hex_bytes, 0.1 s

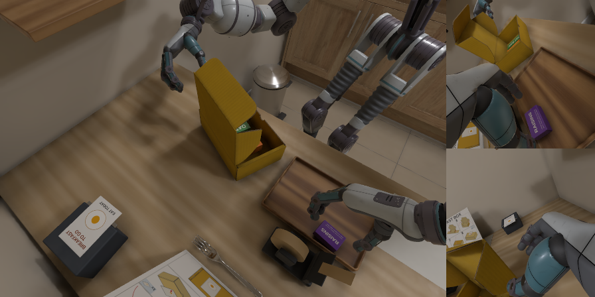R -91 446 534, 41 49 -77, -88 0 -47, 62, tips 22 18 154, 30 100 155, 6 100 155. L 258 524 135, -20 96 -19, 68 -1 -73, 81, tips 21 -8 153, 30 -109 155, 6 -109 155. Base. Camera 1381, 0 84 55, 100 0 0

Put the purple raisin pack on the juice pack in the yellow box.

8008008008008008007AC80080080080080080080080080081380786A800800800519800800800800800800800800800800800800
